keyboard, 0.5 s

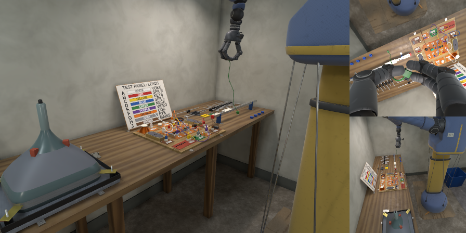R 346 61 1423, -9 100 0, -93 -9 -35, 7, tips 0 -18 159, 15 6 158, -15 17 161. Base. Camera 1232, 0 29 96, 100 0 0

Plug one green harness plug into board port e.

> d1 w1 x7 thumb 0 -1 1 index 0 1 2 middle 0 1 0
